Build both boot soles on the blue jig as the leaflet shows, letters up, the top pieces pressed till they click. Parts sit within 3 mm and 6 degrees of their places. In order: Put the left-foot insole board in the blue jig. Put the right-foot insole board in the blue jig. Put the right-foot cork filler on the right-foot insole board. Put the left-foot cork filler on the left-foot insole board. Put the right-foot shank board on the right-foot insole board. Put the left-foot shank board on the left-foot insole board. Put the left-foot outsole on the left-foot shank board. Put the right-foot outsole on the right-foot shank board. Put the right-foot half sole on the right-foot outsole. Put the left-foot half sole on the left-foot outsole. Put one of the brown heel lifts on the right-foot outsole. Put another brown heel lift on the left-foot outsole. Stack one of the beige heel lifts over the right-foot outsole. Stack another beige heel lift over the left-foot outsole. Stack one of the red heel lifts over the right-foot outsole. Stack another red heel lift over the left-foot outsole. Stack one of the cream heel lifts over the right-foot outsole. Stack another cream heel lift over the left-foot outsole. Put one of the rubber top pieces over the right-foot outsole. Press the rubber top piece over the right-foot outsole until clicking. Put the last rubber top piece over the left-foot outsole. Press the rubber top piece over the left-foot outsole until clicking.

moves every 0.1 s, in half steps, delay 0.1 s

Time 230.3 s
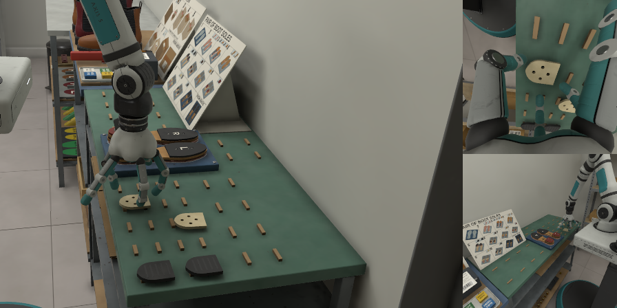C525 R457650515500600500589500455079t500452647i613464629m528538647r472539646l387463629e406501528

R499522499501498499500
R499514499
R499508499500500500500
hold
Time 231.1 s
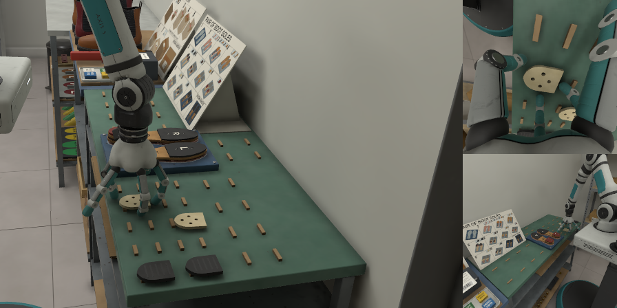C525 R457657515500600500591500458079t500453647i613464629m528538647r472539646l387463629e411504527

Rr509488500
hold
Rt500504499m499497500r503496499
Rt500506499m498495500r505494499
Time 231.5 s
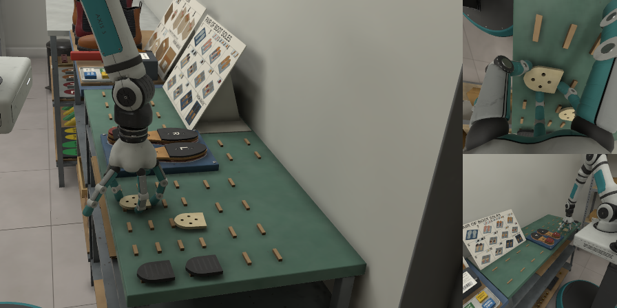C525 R457657515500600500591500458058t500465647i611464630m525535647r480527647l388463629e411504527

Rt500507498m497494499r506492498
Rt500508498m496493499r508491497
Rt500509496m494493497r508490495
Rt500511496m493493497r509489494
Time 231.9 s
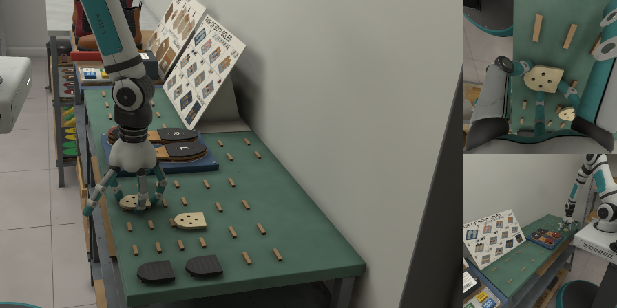C525 R457657515500600500591500458056t500466647i612464629m526533647r481526648l388463629e411504527

hold
hold
R497486500
R497472503
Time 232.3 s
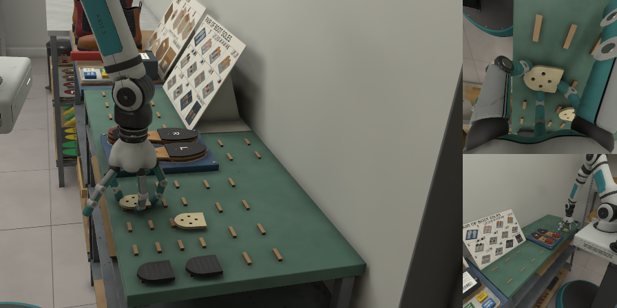C525 R457656515500600500591500458055t500466647i612464629m526533647r482525647l388463629e411504527

R494454509
R492444520
R488440544
R480446570
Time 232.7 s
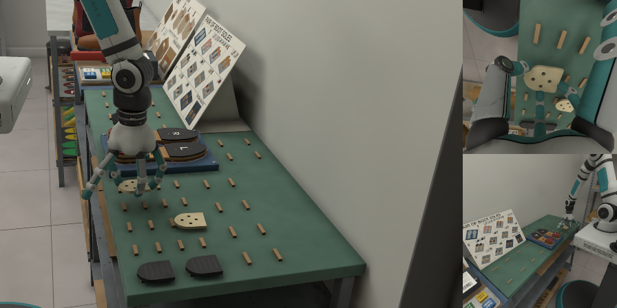C525 R456647519500600500591500458055t500466647i612464629m526533647r482525647l388463629e403499529

R474460589
R470474599
R469488604
R469494604
